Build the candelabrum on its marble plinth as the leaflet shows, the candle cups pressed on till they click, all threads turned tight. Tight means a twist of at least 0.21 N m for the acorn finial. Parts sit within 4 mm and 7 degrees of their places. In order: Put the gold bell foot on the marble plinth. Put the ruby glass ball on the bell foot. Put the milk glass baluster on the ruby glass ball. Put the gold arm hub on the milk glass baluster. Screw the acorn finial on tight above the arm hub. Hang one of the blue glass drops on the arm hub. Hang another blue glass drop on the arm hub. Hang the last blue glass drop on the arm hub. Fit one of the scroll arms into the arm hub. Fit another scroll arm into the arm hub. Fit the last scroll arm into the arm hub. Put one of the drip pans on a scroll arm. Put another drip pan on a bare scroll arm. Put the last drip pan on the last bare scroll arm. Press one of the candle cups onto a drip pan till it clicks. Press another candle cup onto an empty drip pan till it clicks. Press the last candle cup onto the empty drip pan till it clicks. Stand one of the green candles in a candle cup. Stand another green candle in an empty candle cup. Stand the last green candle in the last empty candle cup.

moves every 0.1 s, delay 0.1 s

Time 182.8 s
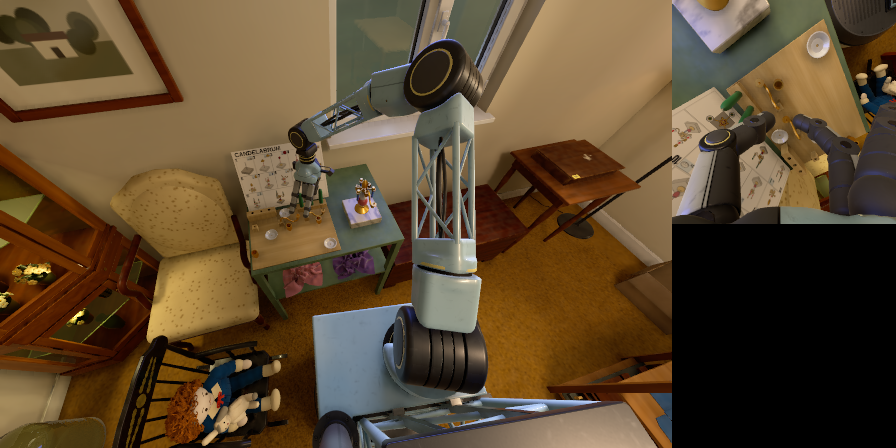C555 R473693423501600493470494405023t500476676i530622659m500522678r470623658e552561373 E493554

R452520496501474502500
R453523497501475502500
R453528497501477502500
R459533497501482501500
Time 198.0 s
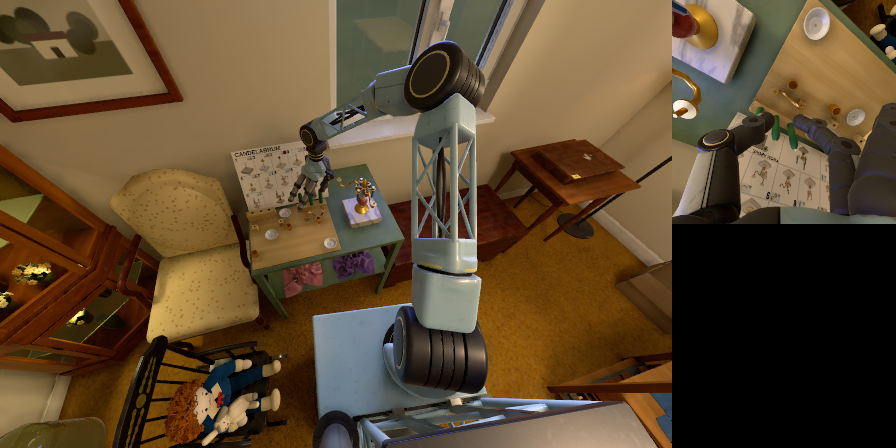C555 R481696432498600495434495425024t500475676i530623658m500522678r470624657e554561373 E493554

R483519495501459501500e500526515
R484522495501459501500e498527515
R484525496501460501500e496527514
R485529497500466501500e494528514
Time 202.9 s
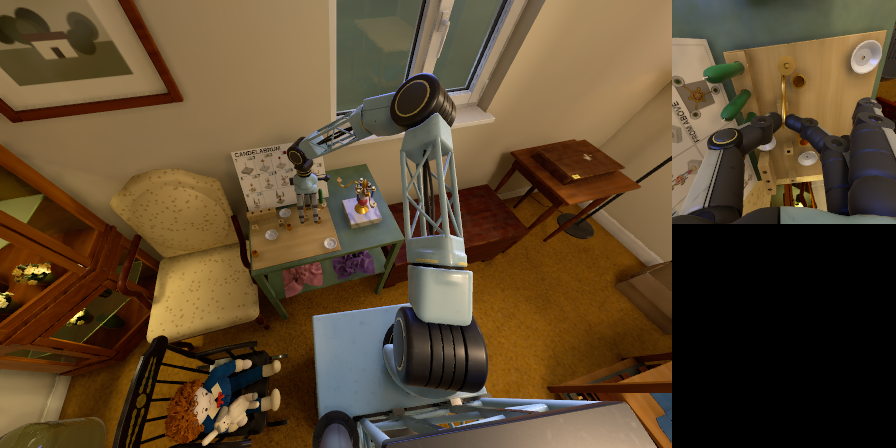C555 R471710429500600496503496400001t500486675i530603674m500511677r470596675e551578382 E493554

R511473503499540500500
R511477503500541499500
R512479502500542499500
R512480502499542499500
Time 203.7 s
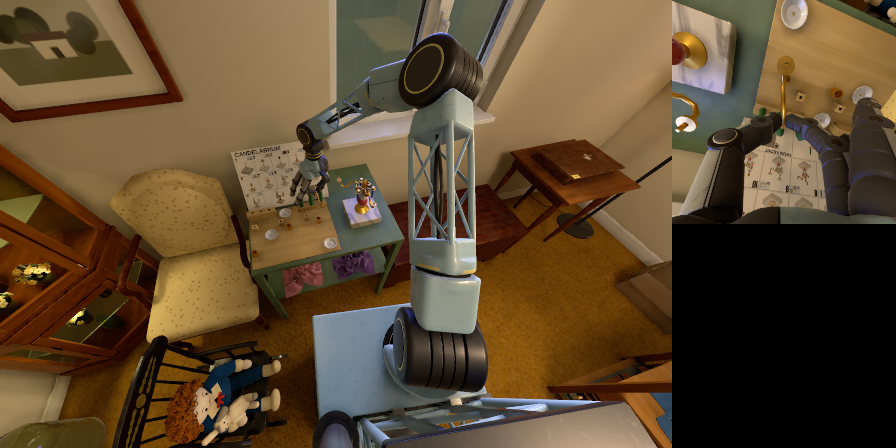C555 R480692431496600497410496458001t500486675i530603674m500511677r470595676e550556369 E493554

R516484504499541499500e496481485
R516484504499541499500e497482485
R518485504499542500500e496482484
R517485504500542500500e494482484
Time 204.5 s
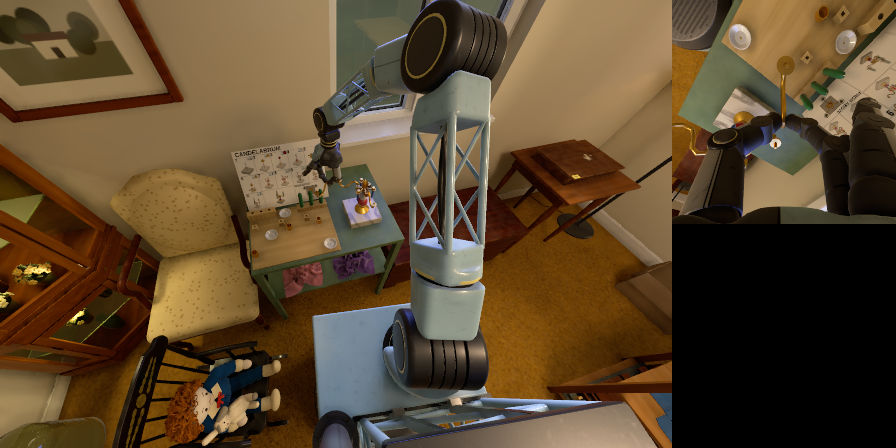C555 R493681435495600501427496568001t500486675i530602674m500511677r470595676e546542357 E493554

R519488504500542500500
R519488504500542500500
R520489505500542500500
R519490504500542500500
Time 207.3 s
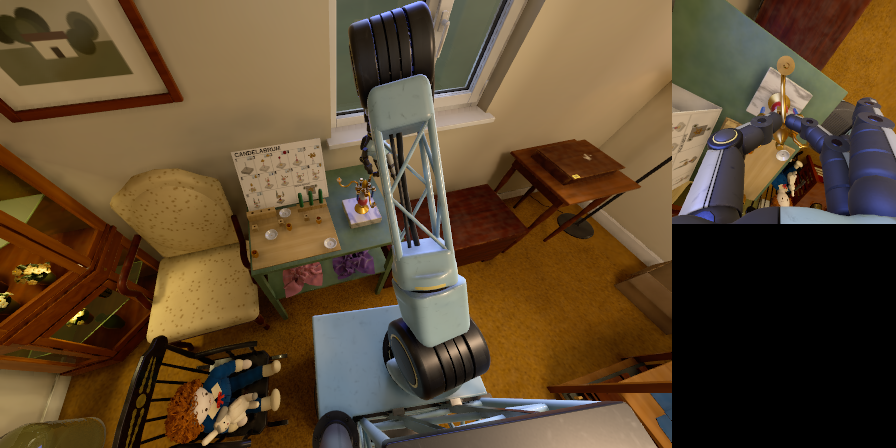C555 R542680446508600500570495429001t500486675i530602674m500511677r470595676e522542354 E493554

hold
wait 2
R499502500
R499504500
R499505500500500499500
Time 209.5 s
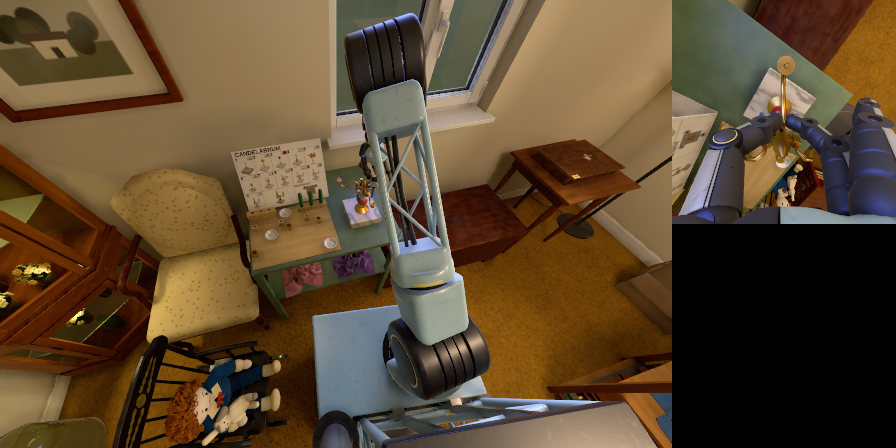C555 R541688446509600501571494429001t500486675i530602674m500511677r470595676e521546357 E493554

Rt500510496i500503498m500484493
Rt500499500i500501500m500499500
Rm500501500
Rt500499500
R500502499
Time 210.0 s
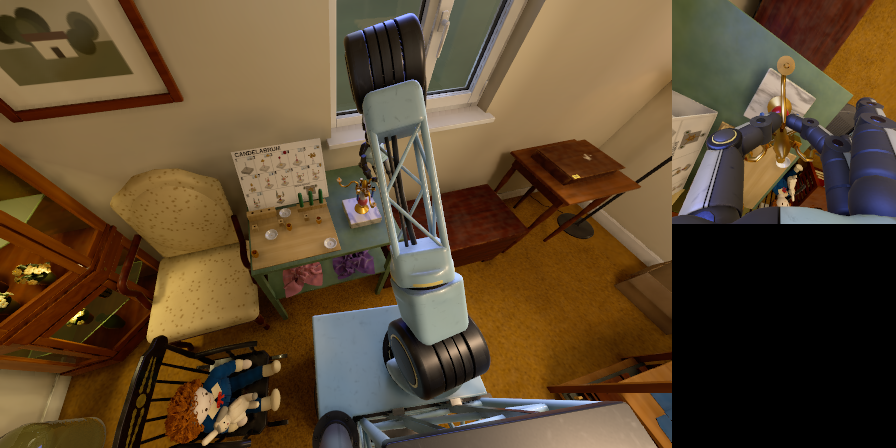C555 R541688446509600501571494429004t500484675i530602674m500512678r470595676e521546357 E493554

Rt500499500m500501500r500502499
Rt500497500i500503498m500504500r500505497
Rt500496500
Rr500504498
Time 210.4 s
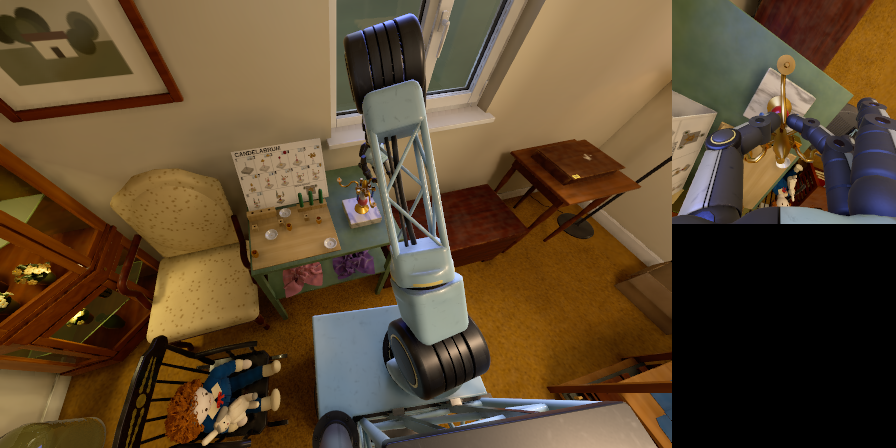C555 R541689446509600501571494429007t500483675i530603673m500514678r470596675e521547357 E493554

Rt500499500i500509494r500510495
Ri500513490r500517490
Ri500512491m500501500r500518488
Ri500511491r500515489
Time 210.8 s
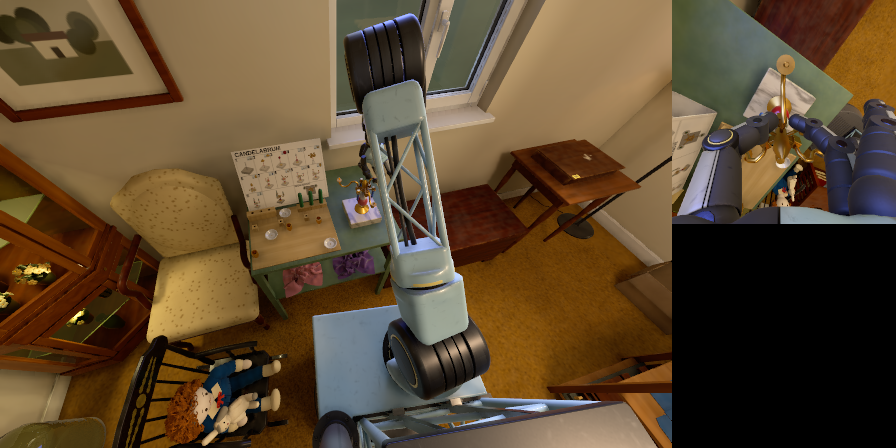C555 R541689446509600501571494429013t500480675i530612668m500517678r470607670e521547357 E493554

Ri500508493r500510493
Ri500506495
R500498500t500497500m500503500r500503498
R500487500t500494500m500506500r500501499e505492494
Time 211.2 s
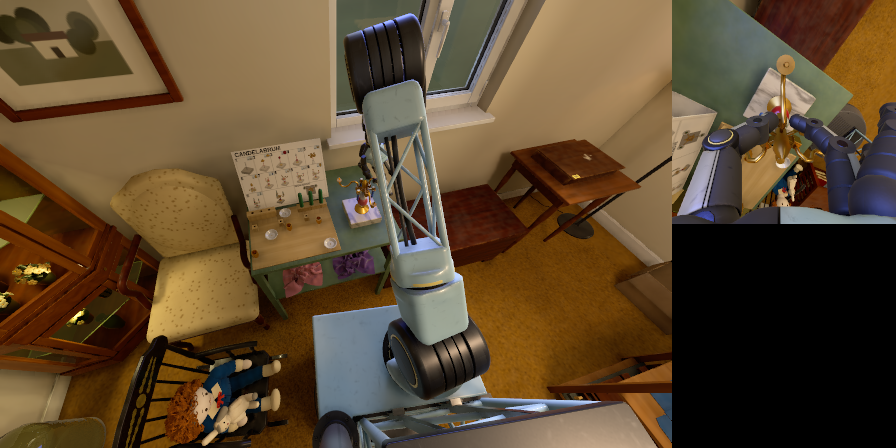C555 R541689446509600501571494429013t500481675i530623658m500517678r470623658e521547357 E493554

R498475498500499500500t500490500m500509500
R491462489500498501500t500489500m500511500
R481460477500496501500t500488500m500512500r500503497
R470473464500493501500t500488500m500512500
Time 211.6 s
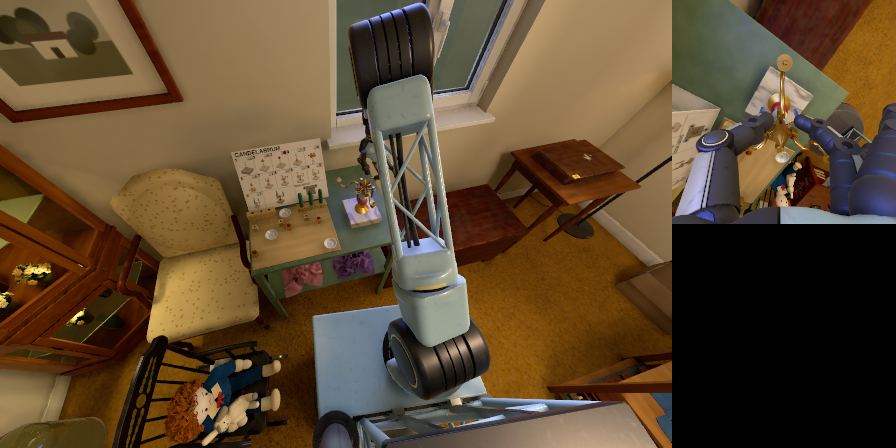C555 R540681444508600501571495430030t500473675i530624657m500526678r470622660e522541353 E493554

R464492455499491501500t500489500m500510500
R460510452498490501500
R460518453498490501500
R461525454499490501500
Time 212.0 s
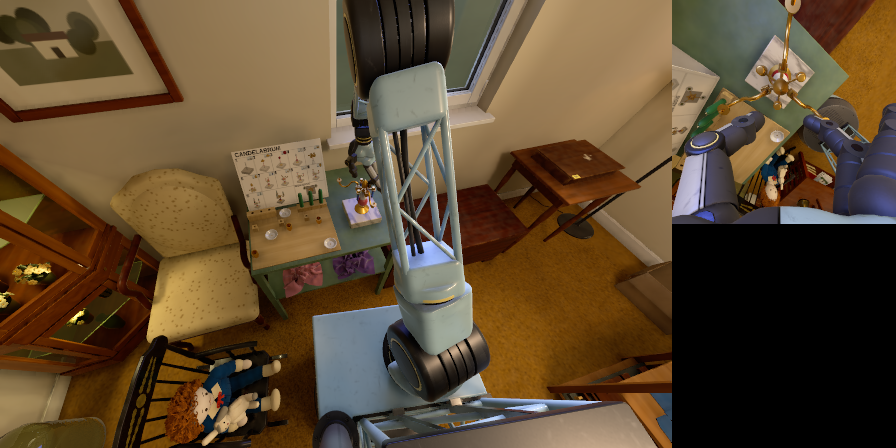C555 R527675428507600502579496439054t500460676i530624657m500538678r470622659e519531339 E493554

R463529455499490501500
R464533457499490502500
R466536458498490502500
R469541462499490502500
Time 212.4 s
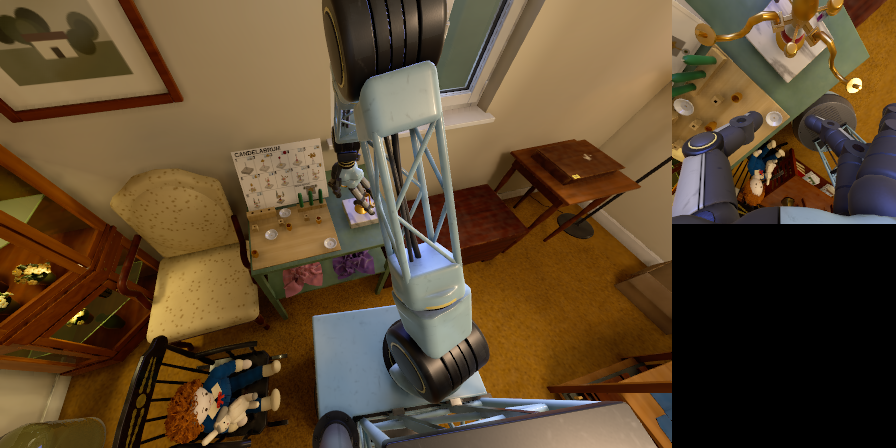C555 R511686410505600501587496451057t500459676i530624657m500539678r470622659e513529334 E493554

R472545466499490501500
R476551471499491501500
R480555476499492501500
R487555483499494502500e491532533
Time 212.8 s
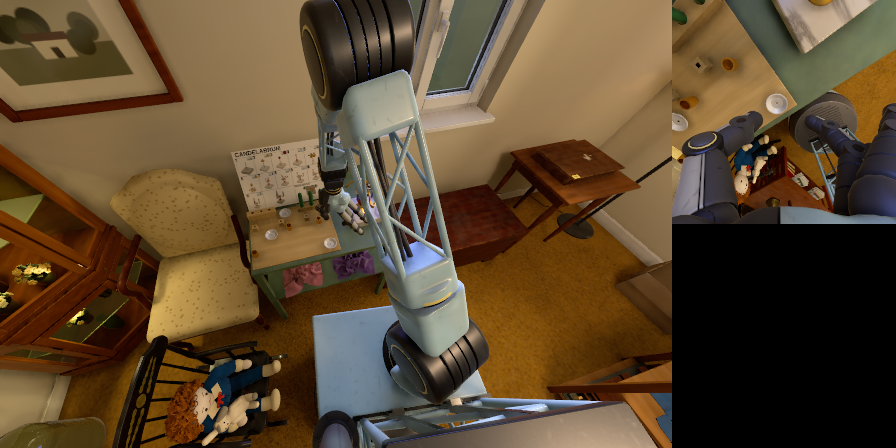C555 R500704396503600500593497463057t500459676i530624657m500539678r470622659e506535339 E493554

R492551489499496501500e495532533
R497538496e498526526
R498525498e498518516
R500512500501500501500e500508508
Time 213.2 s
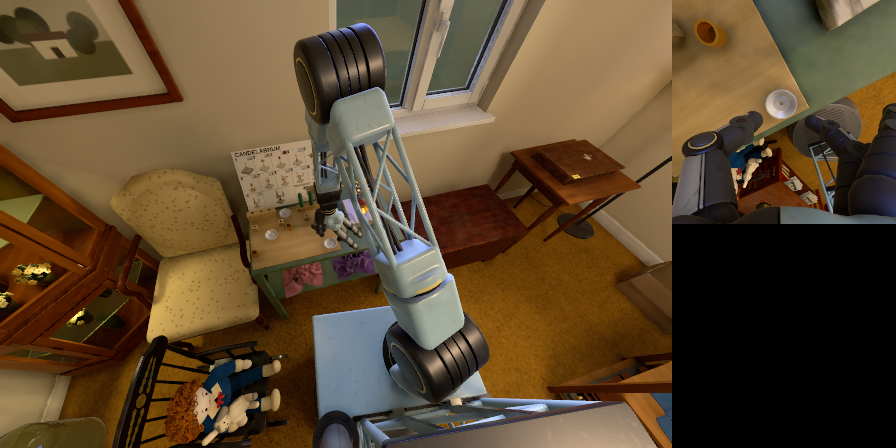C555 R495725391503600499595497469057t500459676i530624657m500539678r470622659e502548350 E493554

R501505500
R501502500
hold
hold
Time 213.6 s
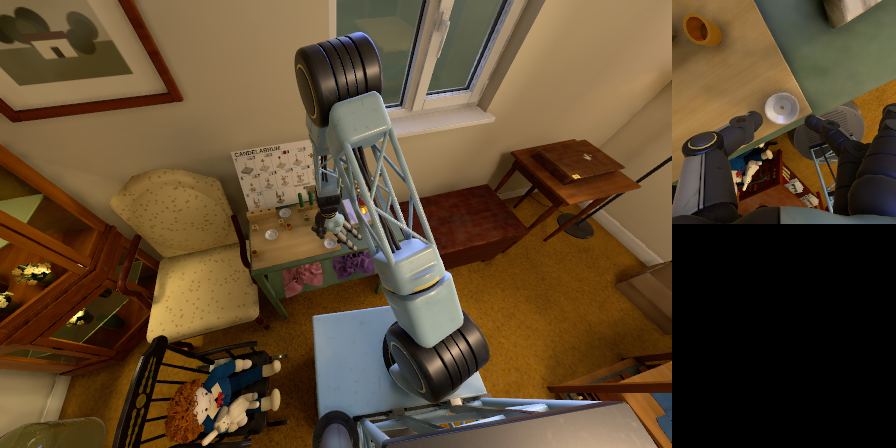C555 R495728391502600500595498469057t500459676i530624657m500539678r470622659e502550353 E493554

hold
hold
R499506501
R499513501
R499516500
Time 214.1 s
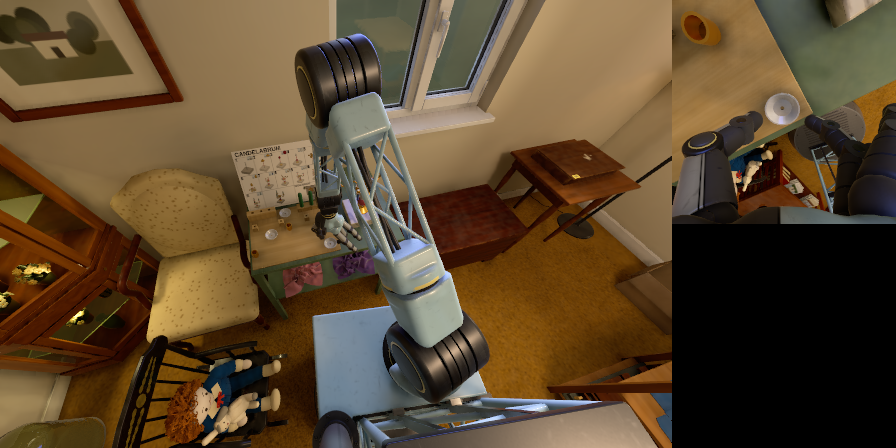C555 R495730391502600500595498469057t500459676i530624657m500539678r470622659e502551354 E493554

R500513500
R500507500
hold
hold
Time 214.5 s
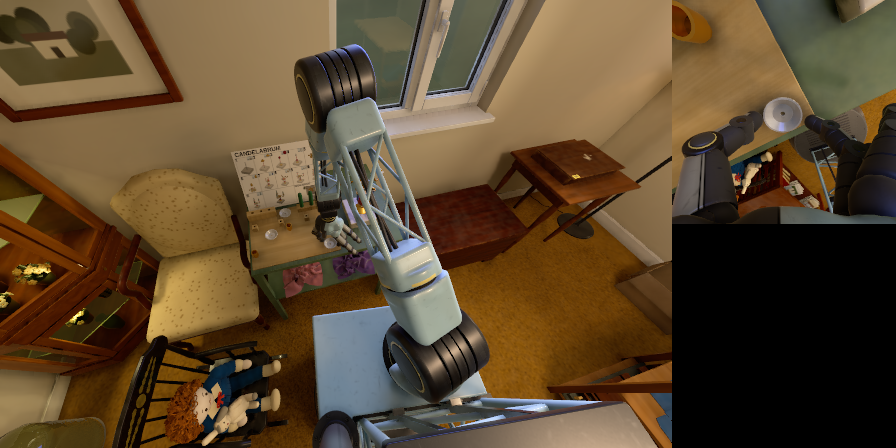C555 R495734391502600500595498469057t500459676i530624657m500539678r470622659e501555357 E493554

Rt500501500m500499500r500502498
Rt500505500m500496500
hold
Rm500496500
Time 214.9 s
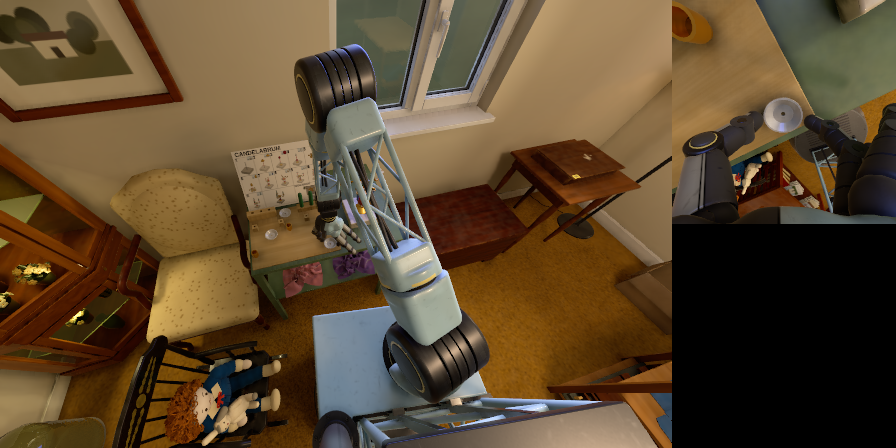C555 R495734391502600500595498469053t500461676i530624657m500537678r470622660e501555357 E493554

Rt500505500m500496500
Rm500496500
Rt500505500m500496500
Rt500504500m500496500
Rt500504500m500496500
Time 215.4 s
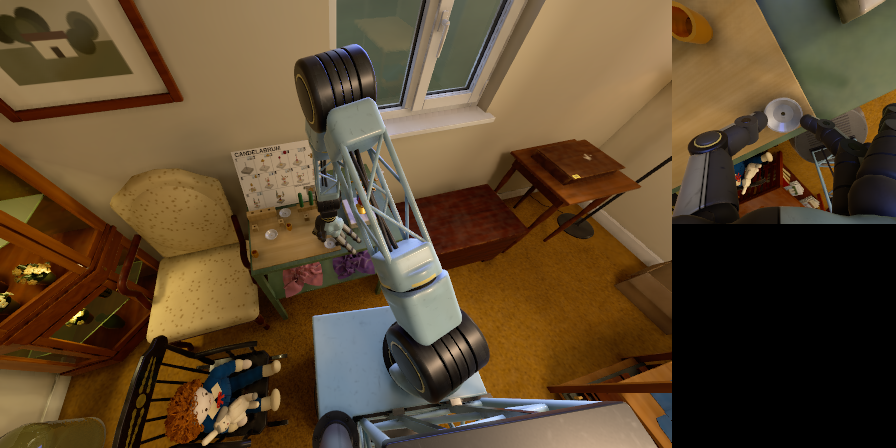C555 R495734391502600500595498469043t500466676i530624657m500532678r470621660e501555357 E493554

Rt500504500m500496500
Rt500504500m500496500
Rt500504500m500501500
Rt500504500
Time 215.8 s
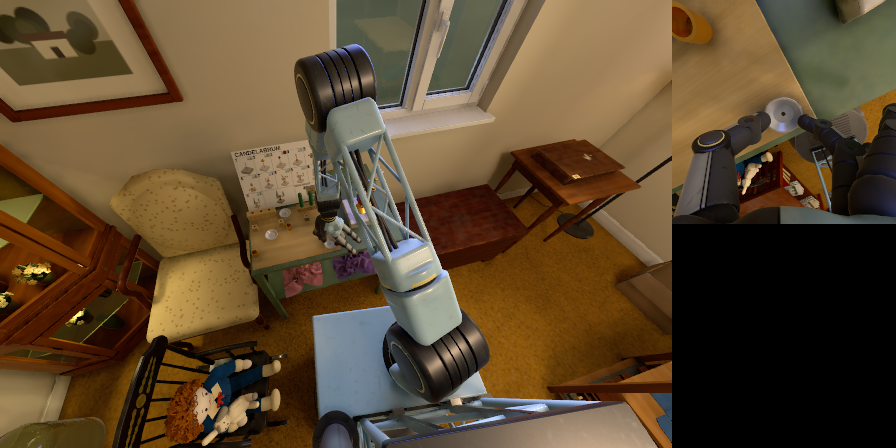C555 R495734391502600500595498469035t500470676i530624657m500529678r470621660e501555357 E493554

Rt500504500
Rt500504500
Rt500504500
Rt500504500
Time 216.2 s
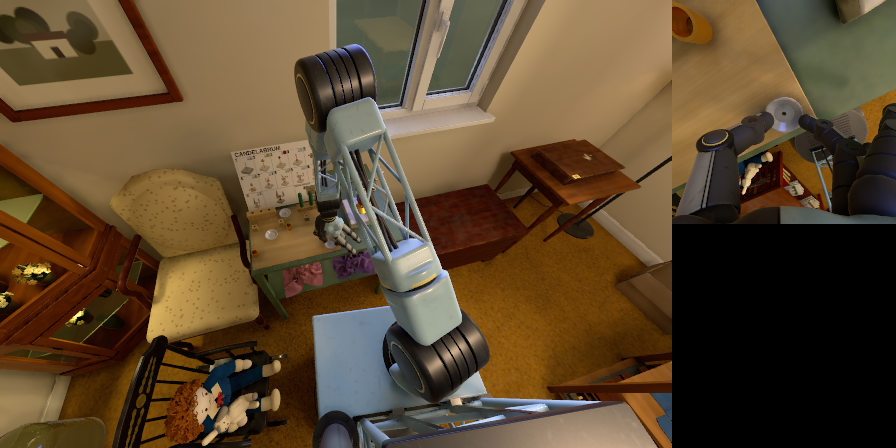C555 R495734391502600500595498469033t500475676i530624657m500531678r470621660e501555357 E493554

Rt500501499m500496499
Rt500504499i500495504m500490498r500500499
Rt500508497i500493506m500484496r500496503
Ri500493506r500493506
R500500500i500492506r500494505
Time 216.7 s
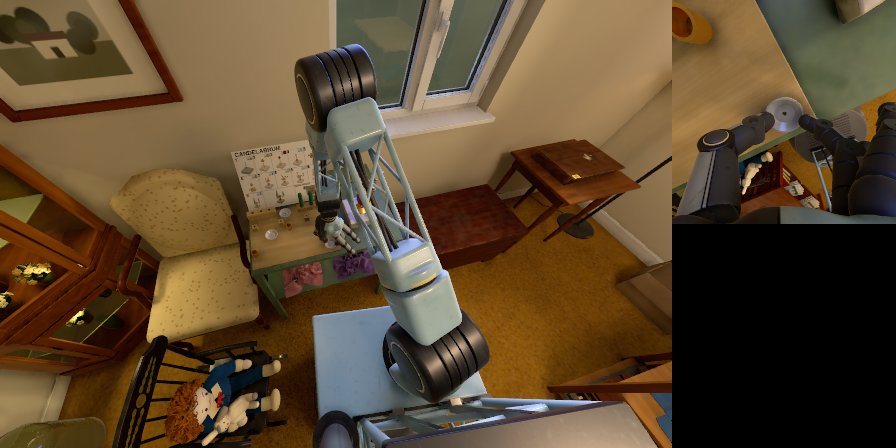C555 R495734391502600500595498469032t500475676i530620661m500530678r470616665e501555357 E493554

R500499500i500492506r500495503
Ri500492506r500496503
Ri500492505r500498502
Ri500492505
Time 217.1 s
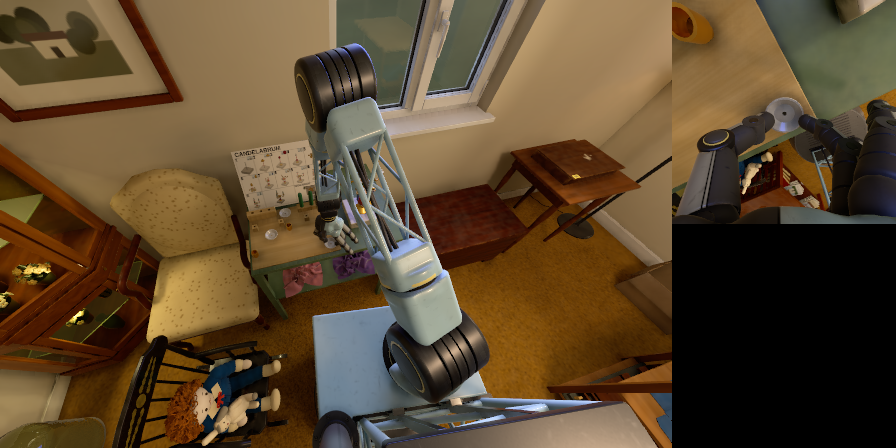C555 R495734391502600500595498469032t500475676i530611668m500530678r470607671e501555357 E493554

Ri500493504
Ri500492504r500498501
R500495500r500496502
R500487500i500494503r500496503
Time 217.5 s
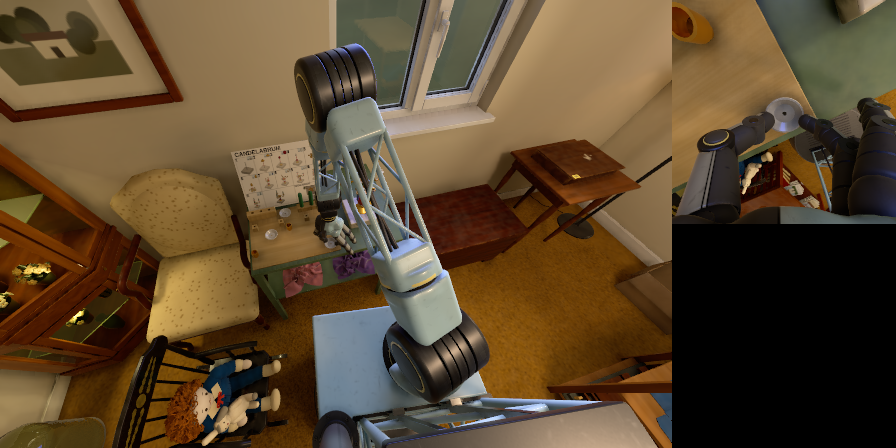C555 R495734391502600500595498469032t500475676i530601673m500530678r470607671e501555356 E493554

R501474500500499501500i500495502r500495502
R502459501
R505445505i500497501r500502498
R507437508
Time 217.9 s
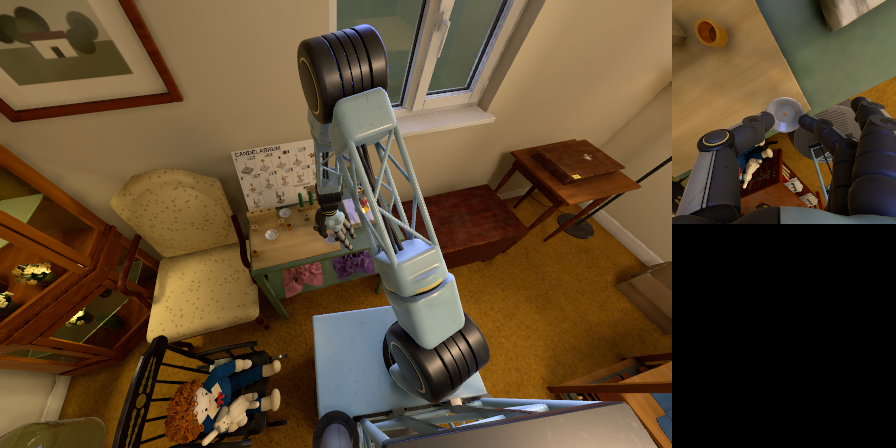C555 R495722392501600500595499470032t500475676i530595676m500530678r470598676e504547351 E493554

R512436513e521461464
R517437518e524466468
R523441525500499499500e526473475
R528446531
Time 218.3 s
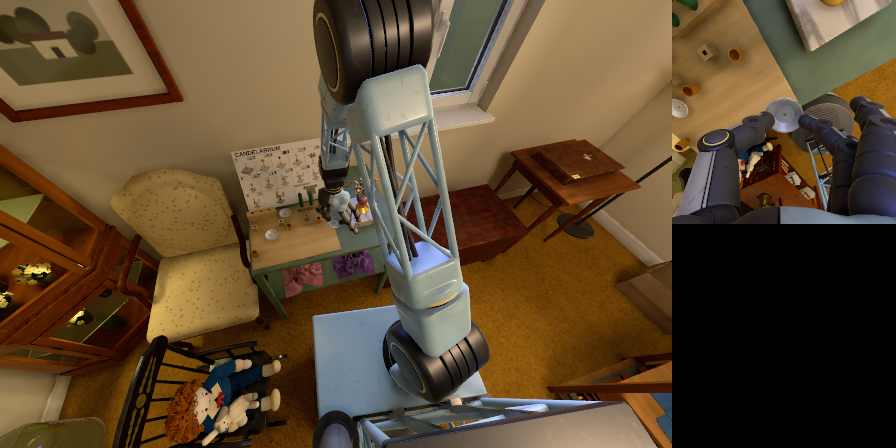C555 R501696397501600500595499470031t500475676i530595676m500529678r470601675e511532337 E493554

R533454536
R538461542
R541469545499499500500
R544476548
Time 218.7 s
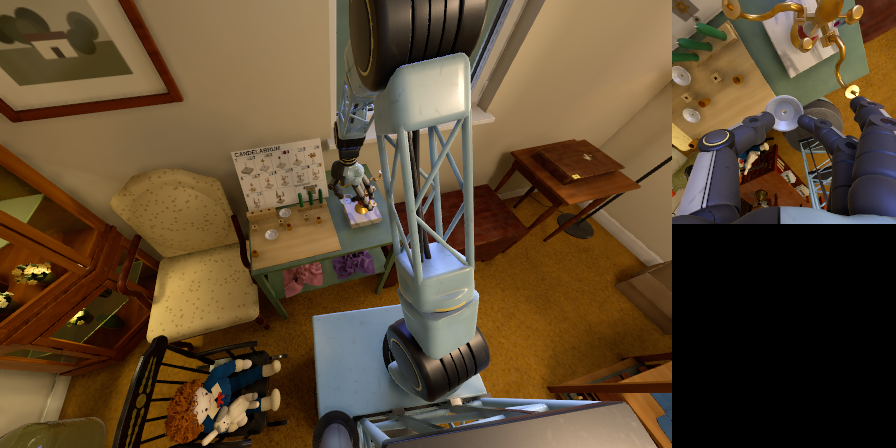C555 R514678412502600501596499471030t500475676i530595676m500529678r470601675e521525332 E493554

R545483549
R546487550
R546490550
R547493550501499500500
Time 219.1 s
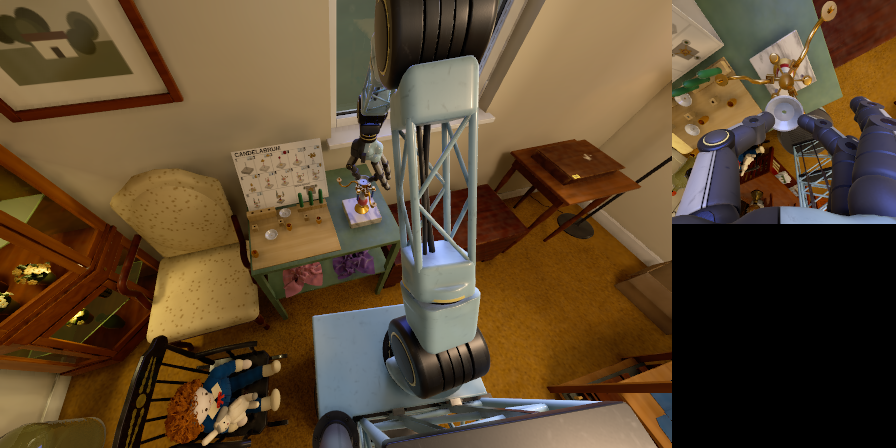C555 R532671432501600500596498472030t500475676i530595676m500529678r470601675e529529340 E493554

R544499547
R540506543
R529512532
R517516519
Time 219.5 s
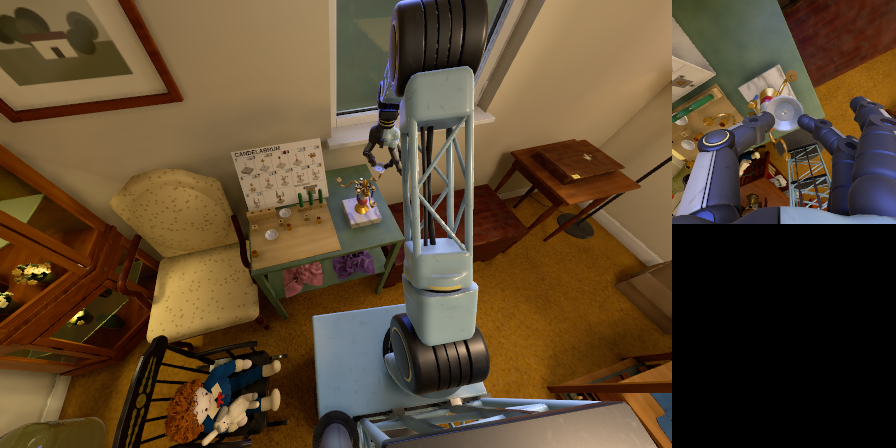C555 R550671450501600500596499473030t500475676i530595676m500529678r470601675e536538352 E493554

R506514506
R501509501
hold
R500501500
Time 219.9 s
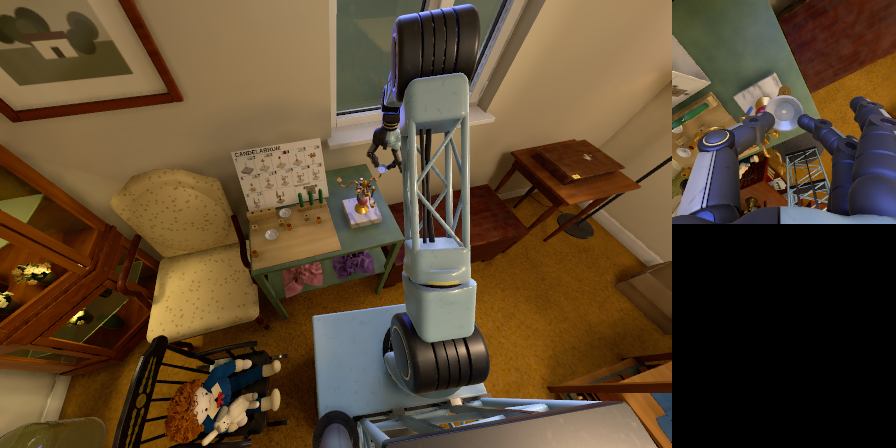C555 R552676453501600500596499473030t500475676i530595676m500529678r470601675e538543358 E493554

R500500500
hold
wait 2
R501501504
R503504509
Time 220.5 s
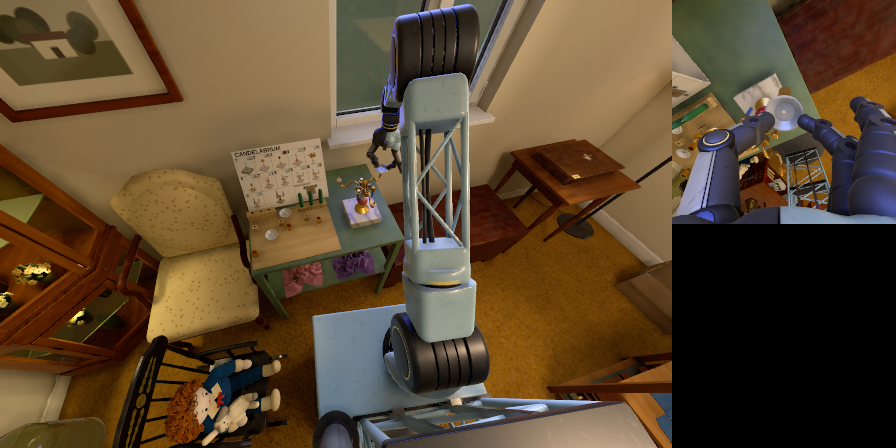C555 R552677453502600500596499473030t500475676i530595676m500529678r470601675e538543358 E493554

R504506512
R504507510
R502506507
R501507503
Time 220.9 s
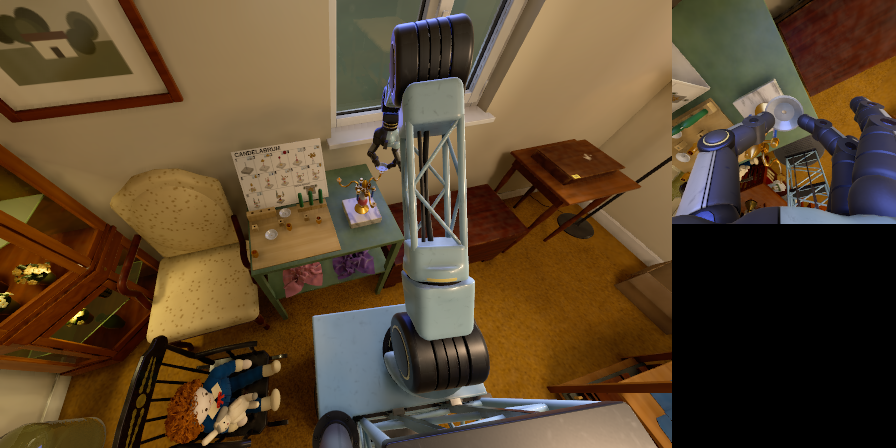C555 R554679457502600500596499473030t500475676i530595676m500529678r470601675e539546361 E493554

R500506501
R500505500
R500504500
R500505500
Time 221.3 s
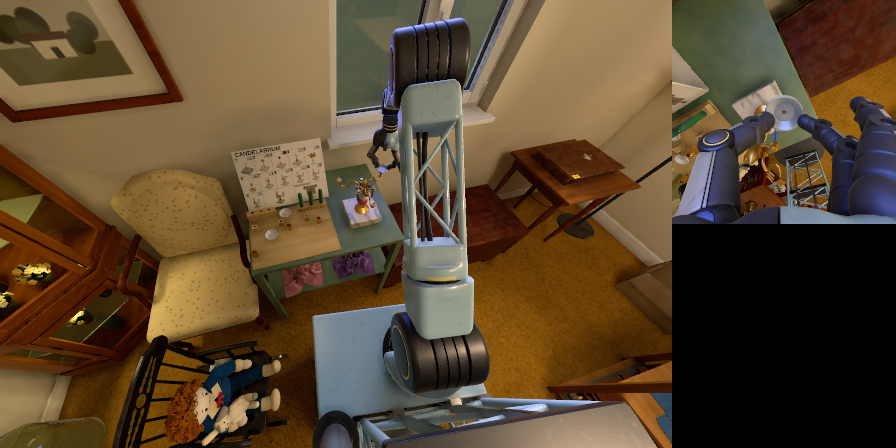C555 R554681458502600500596499473030t500475676i530595676m500529678r470601675e539548362 E493554

hold
hold
hold
R500504500
R500508500
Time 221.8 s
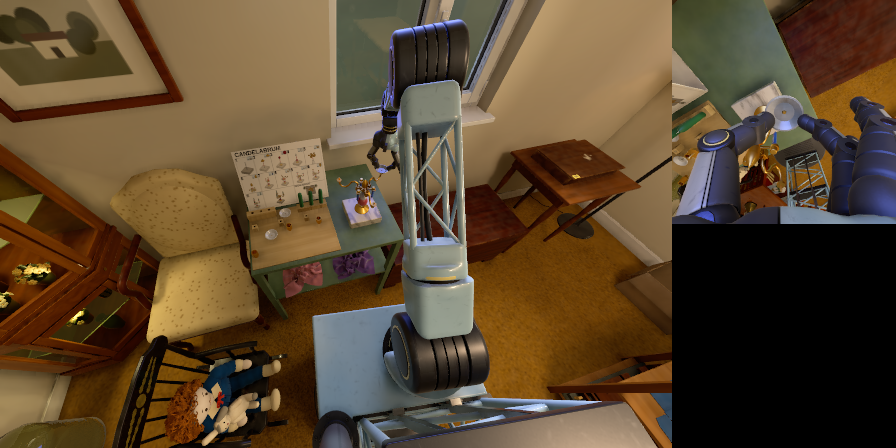C555 R554682458502600500596499473030t500475676i530595676m500529678r470601675e539548363 E493554

hold
R500502500
hold
hold
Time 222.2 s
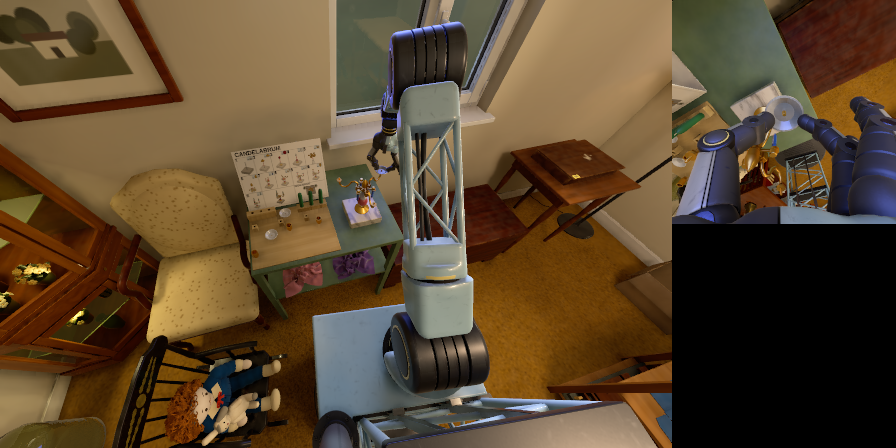C555 R554684458501600500596499473030t500475676i530595676m500529678r470601675e539549364 E493554

Rr500506497
Rt500502498i500508496m500492497r500514491
Rt500492500i500517491m500502499r500518487
Rt500485500i500525485m500509500r500512491
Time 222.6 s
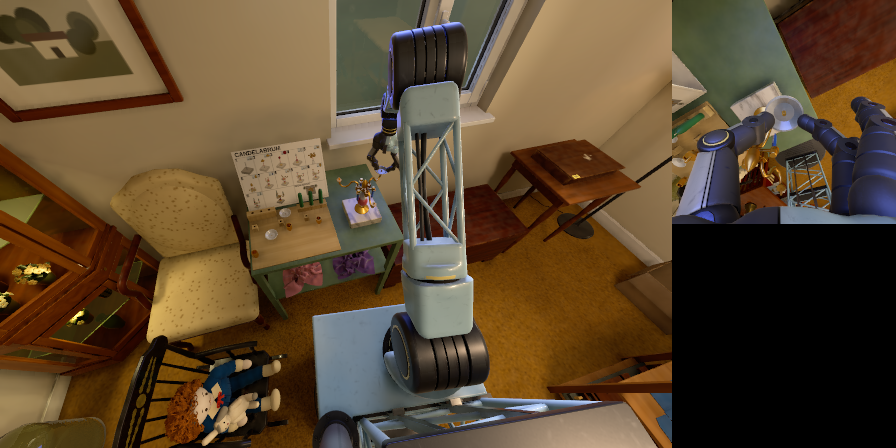C555 R554684458501600501596499473031t500475675i530598674m500529678r470609669e539549363 E493554

Rt500484501i500517489m500512501r500506495
Rt500485500i500515489r500505496
Rt500493500m500504500
Rt500498500
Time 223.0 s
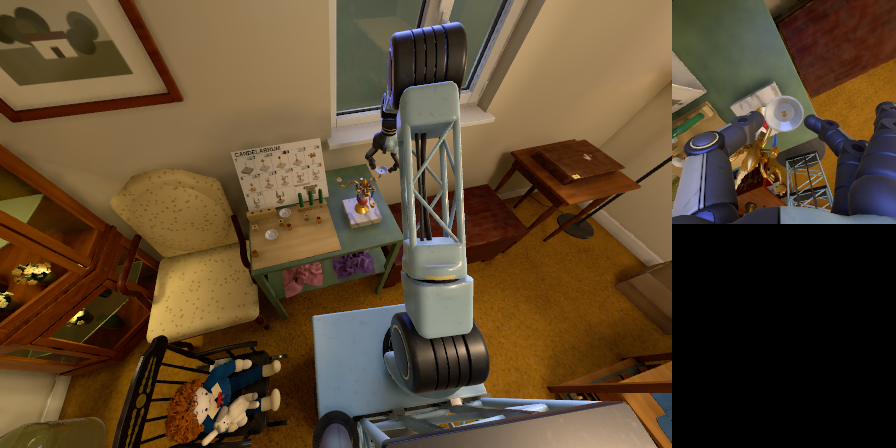C555 R554684458502600500596499473057t500459676i530621660m500539678r470616665e539549363 E493554

Rr500505496
Rr500505496
Rr500505496
Rr500504496
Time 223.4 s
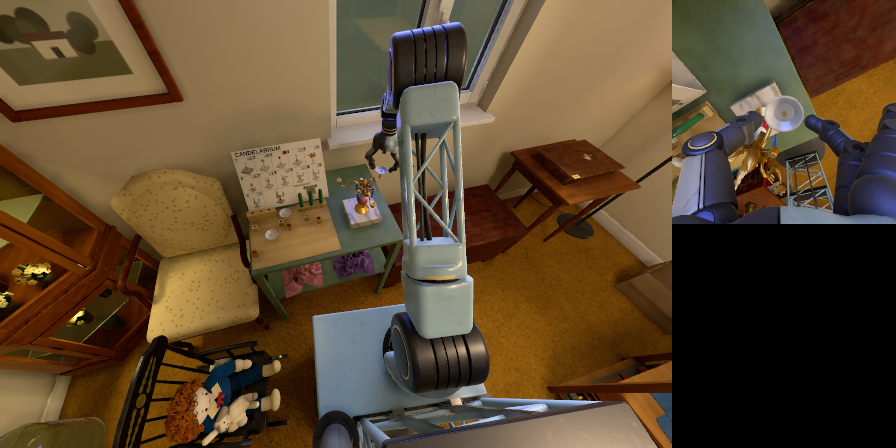C555 R554684458502600500596499473057t500458676i530624657m500539678r470621660e539549363 E493554

Rr500503497
hold
R499493500
R499482499
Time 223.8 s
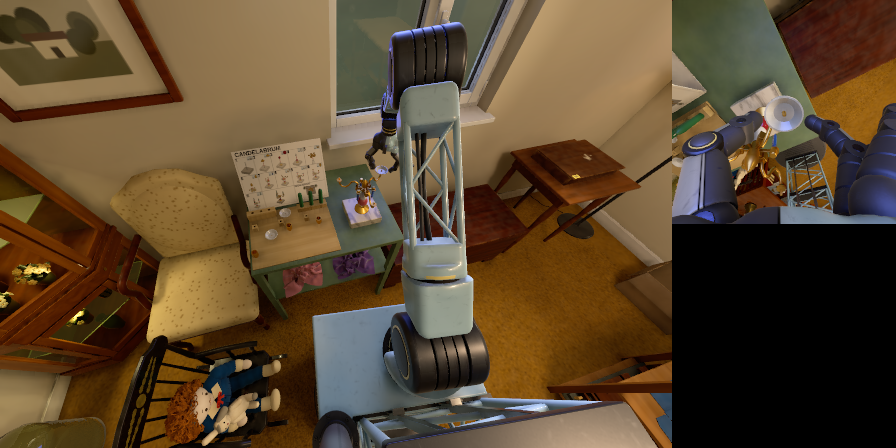C555 R554684458502600500596499473057t500458676i530624657m500539678r470624657e539549363 E493554

R490471495
R475466489e491479480
R458472483e483479477
R447485477e477483479
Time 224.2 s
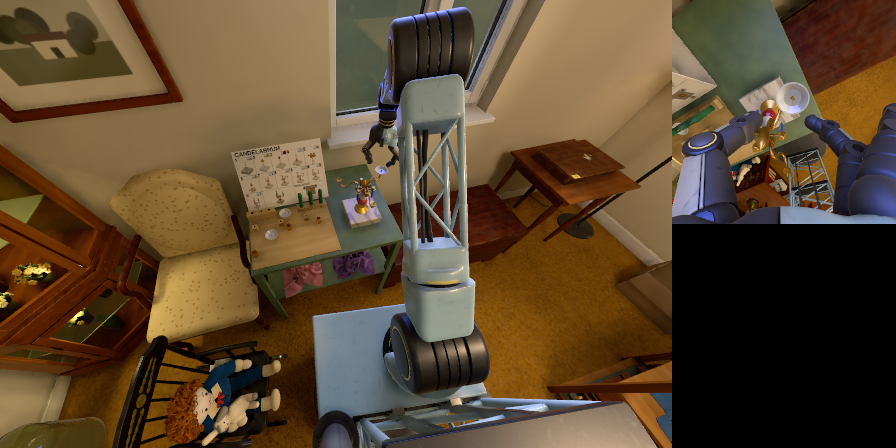C555 R547673455501600501596499472057t500458676i530625657m500539678r470624657e537544358 E493554

R441499474499501500500e472488482
R440507474e472492486
R441513475499501500500e472496488
R441516475e472499490
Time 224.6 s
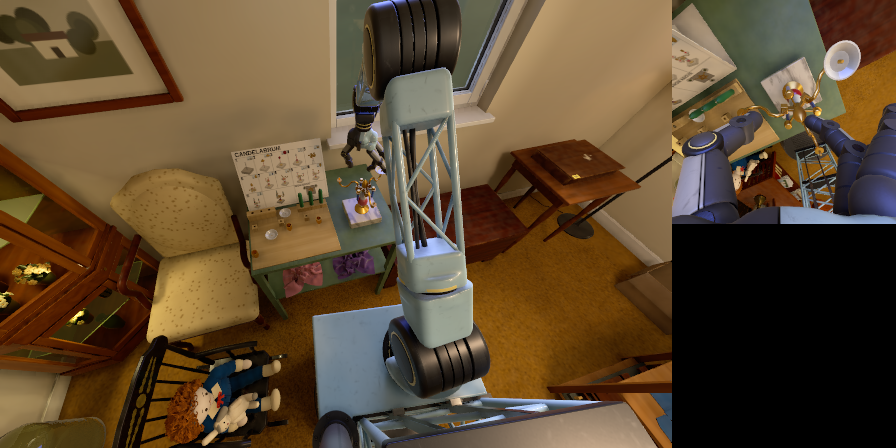C555 R524673445502600500596499471057t500458676i530625657m500539678r470624657e527538351 E493554

R441518475500501500500e471501491
R441519475500501500500e471502492
R443520475500501500500e471505493
R443521475500501500500e470507494
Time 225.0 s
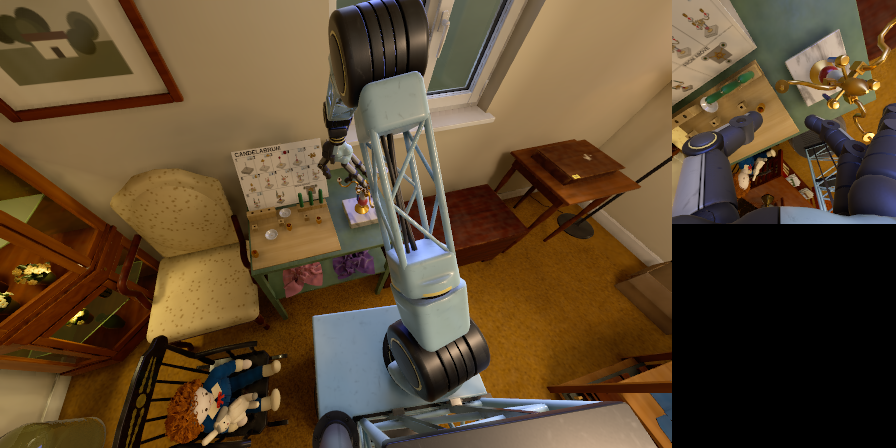C555 R501680435502600500595498470057t500458676i530625657m500539678r470624657e515538347 E493554

R443523475500501500500
R443524475
R444524476500501500500
R444525476
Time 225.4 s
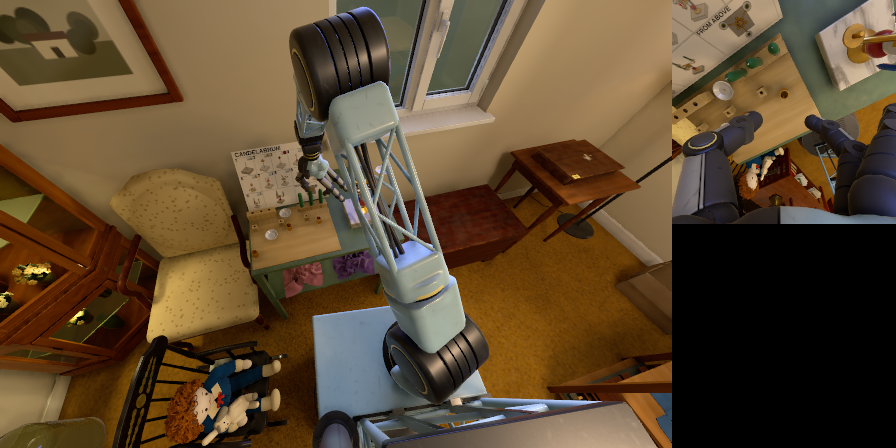C555 R478690425502600500595498469057t500458676i530625657m500539678r470624657e503541344 E493554

R444526476500501500500
R444527477
R446528477500501501500
R447530477500501501500
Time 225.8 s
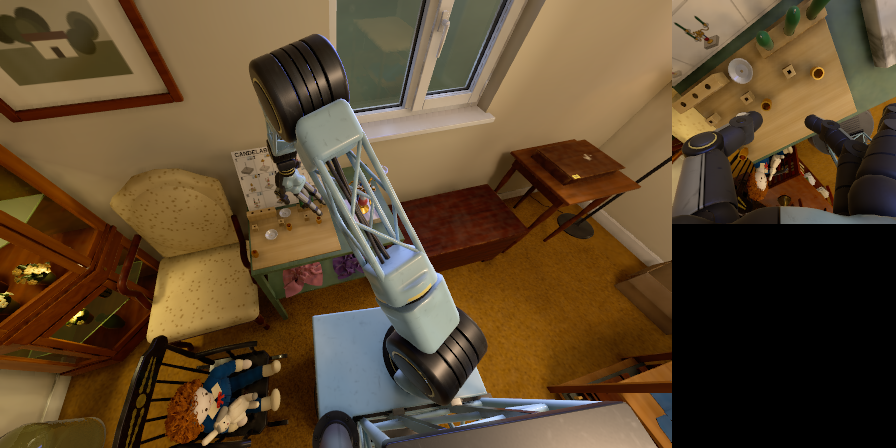C555 R455700416503600500595497467057t500458676i530625657m500539678r470624657e488548342 E493554

R448532477e469524497
R449535477e468528497
R455538480e470530498
R464540484e472531500
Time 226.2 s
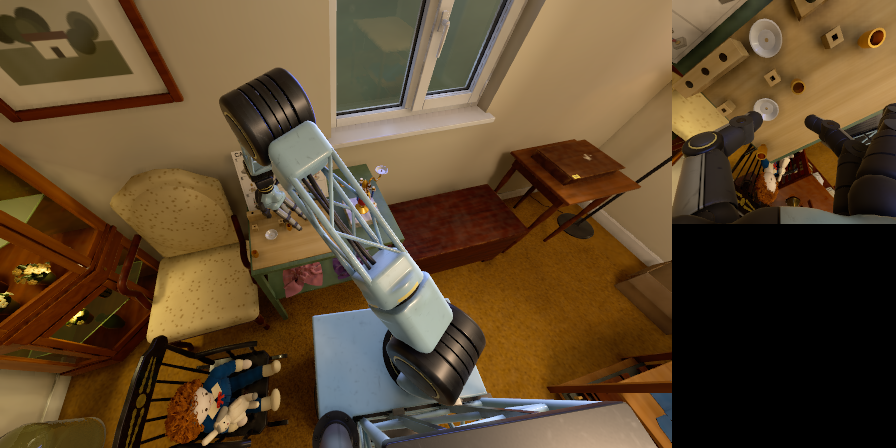C555 R434714407502600499594497467057t500458676i530625657m500539678r470624657e475558340 E493554

R476535490e480527503
R487526495e488519504
R497516498e495511504
R500508500e499505503
